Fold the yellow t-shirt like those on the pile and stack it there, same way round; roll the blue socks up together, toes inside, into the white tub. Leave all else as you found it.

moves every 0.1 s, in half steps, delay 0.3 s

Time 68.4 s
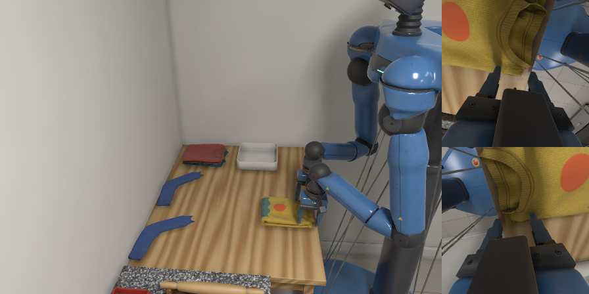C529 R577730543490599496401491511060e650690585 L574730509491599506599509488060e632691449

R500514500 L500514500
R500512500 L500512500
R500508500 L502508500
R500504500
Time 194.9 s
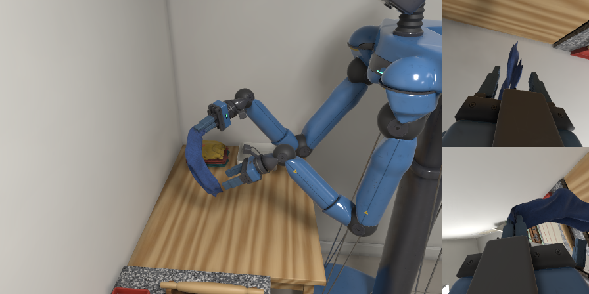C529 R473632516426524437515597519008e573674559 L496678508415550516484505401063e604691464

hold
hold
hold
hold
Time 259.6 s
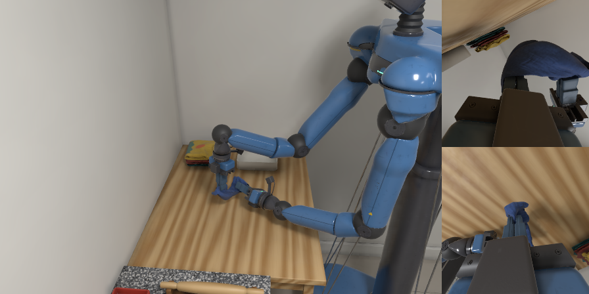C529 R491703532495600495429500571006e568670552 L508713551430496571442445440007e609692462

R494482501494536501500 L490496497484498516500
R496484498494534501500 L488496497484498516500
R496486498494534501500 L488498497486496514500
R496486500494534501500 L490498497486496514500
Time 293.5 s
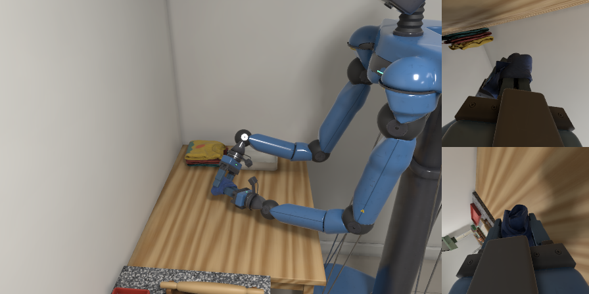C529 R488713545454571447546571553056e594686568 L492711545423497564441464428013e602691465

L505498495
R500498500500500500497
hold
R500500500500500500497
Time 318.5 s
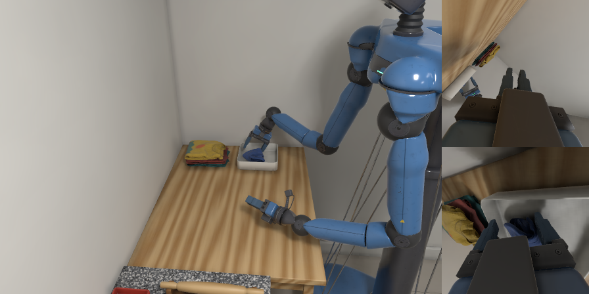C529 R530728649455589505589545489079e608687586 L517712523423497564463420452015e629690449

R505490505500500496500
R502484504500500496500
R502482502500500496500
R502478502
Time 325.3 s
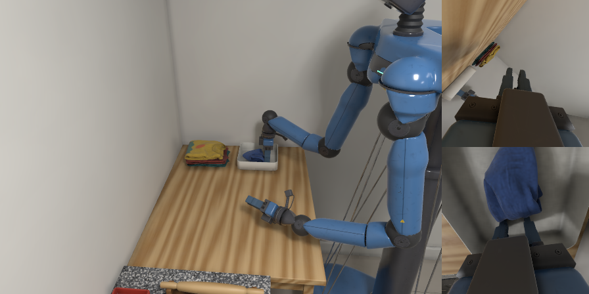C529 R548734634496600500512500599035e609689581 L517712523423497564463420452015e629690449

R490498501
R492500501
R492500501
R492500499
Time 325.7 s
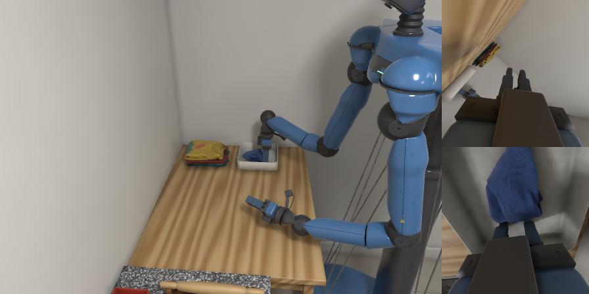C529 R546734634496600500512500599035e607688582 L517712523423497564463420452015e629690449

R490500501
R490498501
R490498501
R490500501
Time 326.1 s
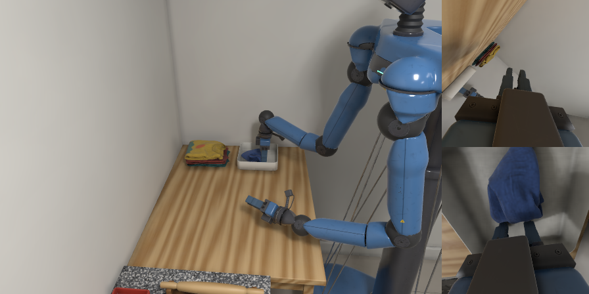C529 R544734634496600500512500599035e606688582 L517712523423497564463420452015e629690449

R490500501
R492500501
hold
R498498500
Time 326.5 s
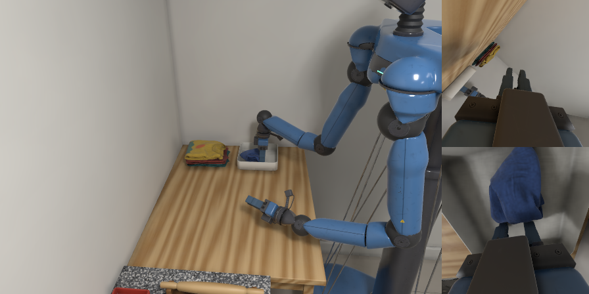C529 R541734634496600500512500599035e604687584 L517712523423497564463420452015e629690449

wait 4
R498500500
R494500501
R492500501
R490500501
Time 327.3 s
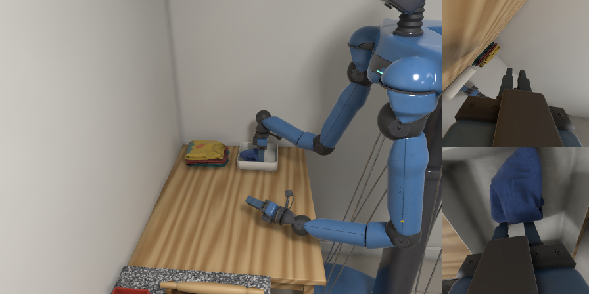C529 R540734635496600500512500599035e603687584 L517712523423497564463420452015e629690449

R490500501
R490498501
R488498501
R488500501
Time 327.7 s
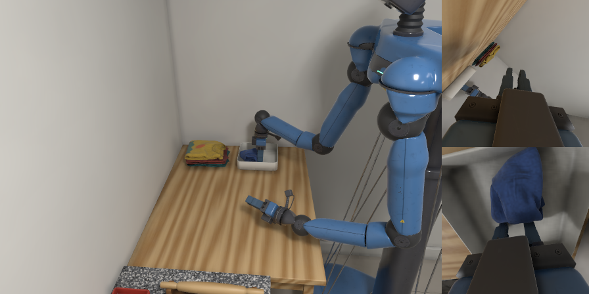C529 R539734635496600500512500599035e602686585 L517712523423497564463420452015e629690449

R490500501
R490500501
R492500501
R494500499
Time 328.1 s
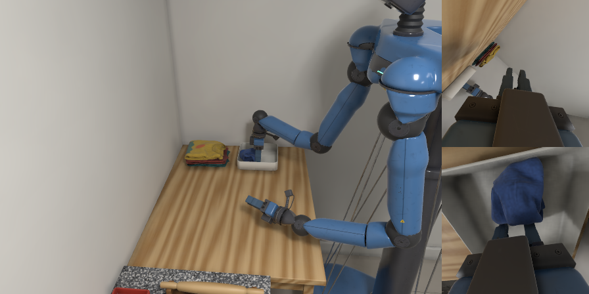C529 R536734635496600500512500599035e600685586 L517712523423497564463420452015e629690449

hold
hold
hold
hold
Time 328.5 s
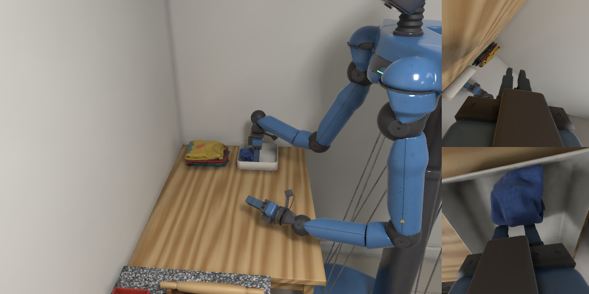C529 R534734635496600500512500599035e599685586 L517712523423497564463420452015e629690449

R498498500
R494498501
R492500501
R492500501
R492500501
R492500501
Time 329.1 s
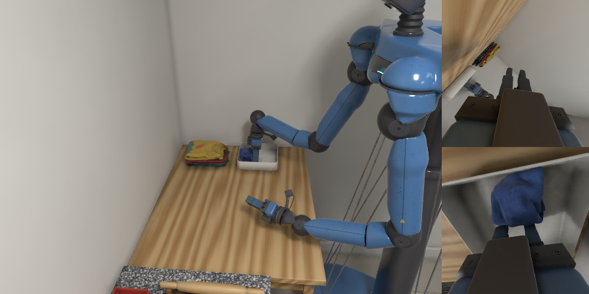C529 R533734635496600500512500599035e599685587 L517712523423497564463420452015e629690449

hold
hold
hold
hold
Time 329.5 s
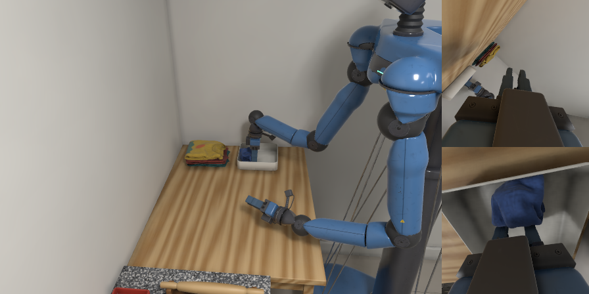C529 R532734636496600500512500599035e597684587 L517712523423497564463420452015e629690449

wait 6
R504498500
R506498499
R508500499
R510500499500500502500
R512500499
R512498499500500502500
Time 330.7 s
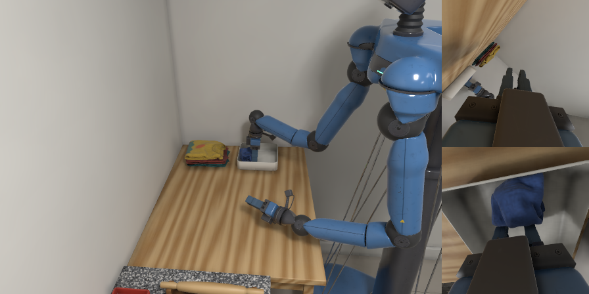C529 R532734635496600500512500599035e598684587 L517712523423497564463420452015e629690449

R514498498500500502500
R518498498500500502500
R520498498500500504500
R520498498501500506500
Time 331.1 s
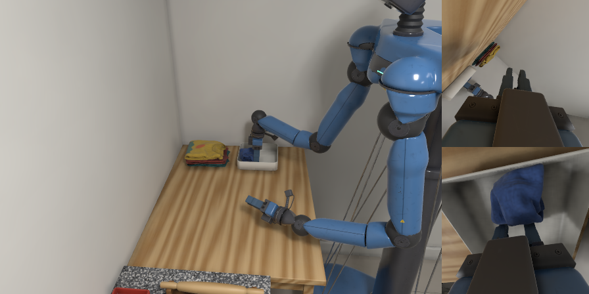C529 R535734635495600500512500599035e600685586 L517712523423497564463420452015e629690449

R520498498501500506500
R520494498501500506500
R518490498501500506500
R516486498501500508500
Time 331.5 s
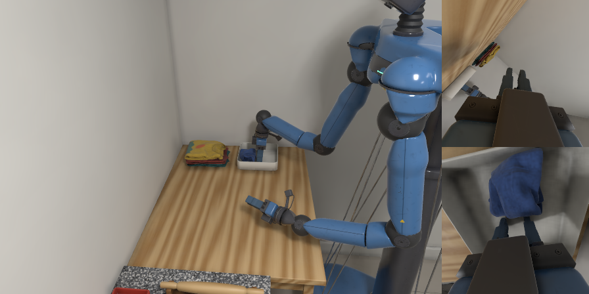C529 R539733635492600501512500599035e604687583 L517712523423497564463420452015e629690449

R514480498501500510500
R512474499501500512500
R510472499502500514500
R510470499502500514504
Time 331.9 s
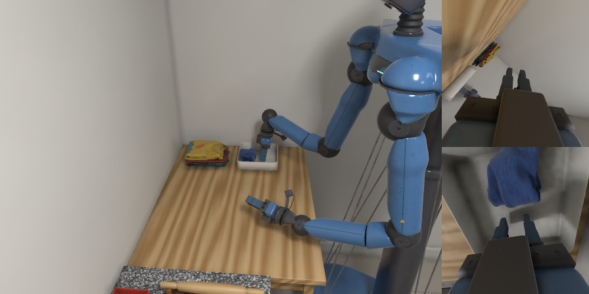C529 R543731634486599501512500599035e609689581 L517712523423497564463420452015e629690449

R508472499501500512500
R506472499501500512507
R506474499502500514500
R506474499502500514508
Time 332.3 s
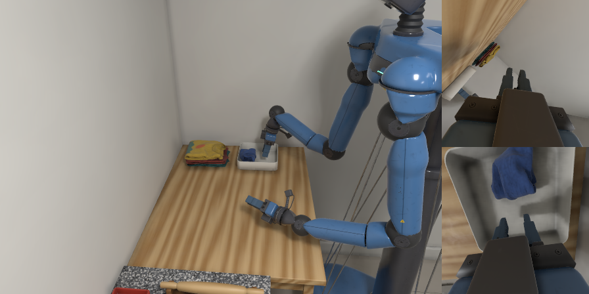C529 R545725634476597503512500599035e614690578 L517712523423497564463420452015e629690449

R504472500502500514500
R504470500502500514500
R504470500502500514500
R502470500502500514505
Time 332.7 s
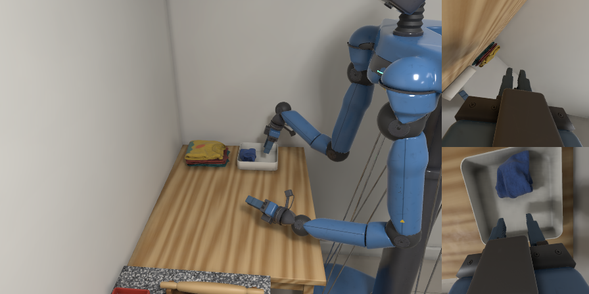C529 R547719634466594504512500599045e617691576 L517712523423497564463420452015e629690449

R500470500502500514500
R500472500502500514500
R500482500501500510500
R500494500
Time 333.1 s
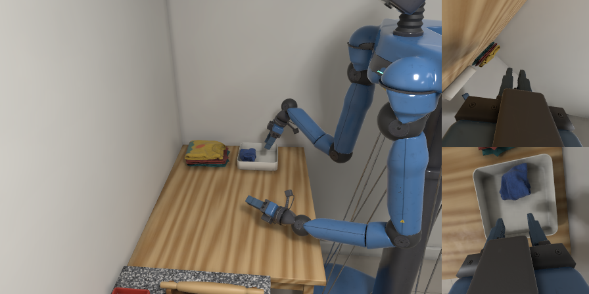C529 R547712634456590505512500599050e619691574 L517712523423497564463420452015e629690449

hold
hold
hold
R499494492500500502506 L501492494504500498510
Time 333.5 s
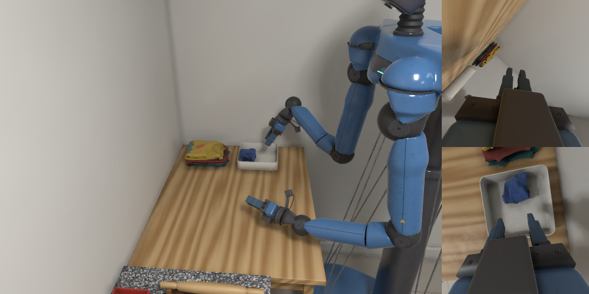C529 R547708634450586506512500599050e621691572 L517712523423497564463420452015e629690449

R498486486500500504511 L503486490505500495520
R498482480500500504500 L503482488507500493500
R497480476501500506517 L502478486511500493530
R497478474499500508500 L504474483513500490500
R495476474499500508505 L504472481513500490513
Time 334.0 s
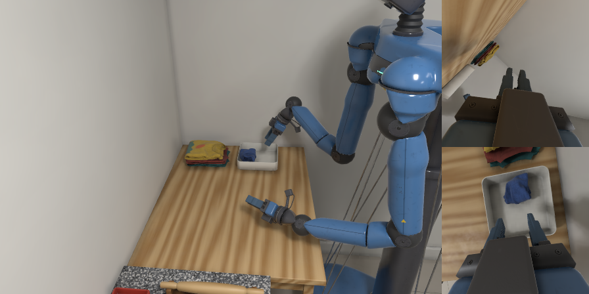C529 R547707632449586506512500599050e621691572 L517710522423497564462422450015e630690449

R497476472501500508500 L504472481513500490500
R496474470501500508506 L502470482513502488510
R494474470501500508500 L502468482513502488500
R494474470501500508505 L504470481513500488510
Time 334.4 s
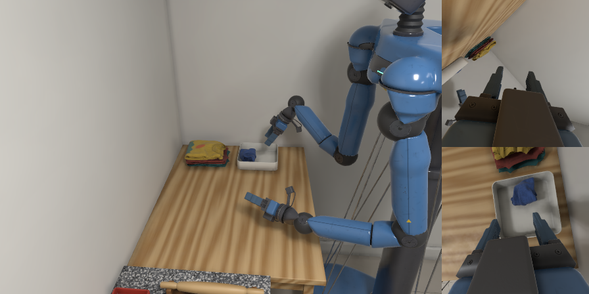C529 R546702627444583506512500599072e623692569 L518705519423497564457430444054e634689448

R496474470501500508500 L504472481513500490500
R497476472501500508506 L504472481513500490510
R495478476501498508500 L502474484513500490500
R497480478501498506505 L502476486511500491509
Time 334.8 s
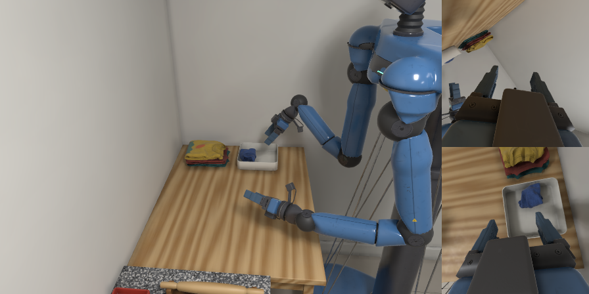C529 R545697620440579507512500599083e626692565 L519699514423498564450440438075e638688448

R498482480501500506500 L503480488509500493500
R498486484 L501484490507500495500
R499492490500500502500 L501490494
R500498498498500502500
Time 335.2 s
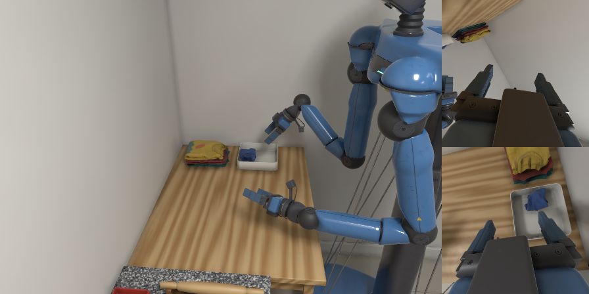C529 R544691614435576508512500599094e629692563 L519693511423498564446449433094e640687449

L500500500500500500500
R500500500500500500500
hold
hold
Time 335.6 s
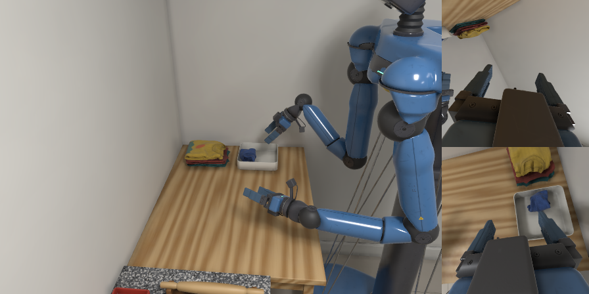C529 R544690612433574508512500599094e630692561 L520691509423497564445453431094e641687450

hold
hold
hold
hold
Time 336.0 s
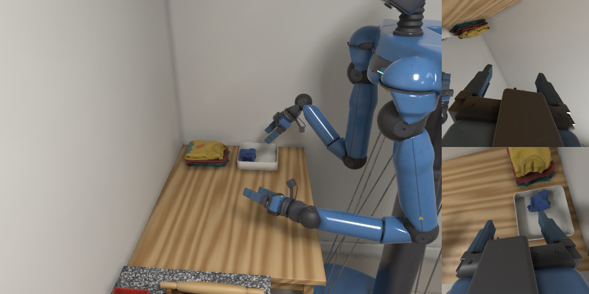C529 R544690612433574508512500599094e630692561 L520691509423497564445453431094e641687450

hold
hold
hold
hold
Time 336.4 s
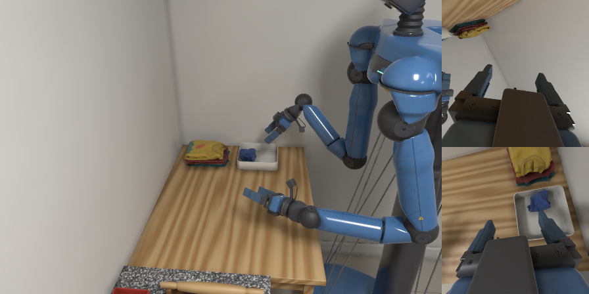C529 R544690612433574508512500599094e630692561 L520691509423497564445453431094e641687450

hold
hold
hold
hold
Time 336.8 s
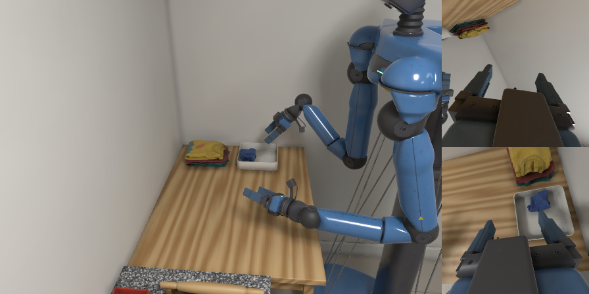C529 R544690612433574508512500599094e630692561 L520691509423497564445453431094e641687450

done
